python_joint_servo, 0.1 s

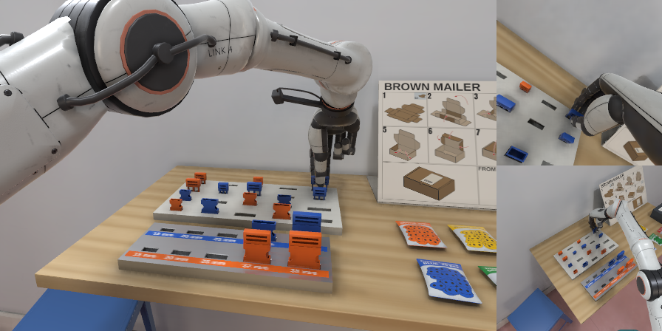R joints 37 55 43 9 58 -56, 782 -435 52, 4 -1 -100, 99 -12 4, 8, tips 21 52 176, 33 81 178, 9 81 178, -14 57 89, -30 57 80. Torso joints 345. Base. Camera 3 -318 318, 95 7 -30, 7 -100 -1
arm.servo_j([0.649, 0.956, 0.755, 0.162, 1.006, -0.984])
arm.gripper.move(0.008)
arm.move_thumb(0.021, 0.052, 0.176)
arm.move_index(0.033, 0.081, 0.178)
arm.move_middle(0.009, 0.081, 0.178)
arm.move_ring(-0.014, 0.057, 0.089)
arm.move_little(-0.030, 0.057, 0.080)
torso.move(0.345)
base.move(0.000, 0.000, 0.000)

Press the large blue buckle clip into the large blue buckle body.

arm.servo_j([0.649, 0.949, 0.743, 0.150, 1.027, -0.980])
arm.gripper.move(0.000)
arm.move_thumb(0.023, 0.063, 0.173)
arm.move_index(0.032, 0.074, 0.176)
arm.move_middle(0.008, 0.076, 0.176)
arm.move_ring(-0.014, 0.057, 0.085)
arm.move_little(-0.029, 0.058, 0.077)
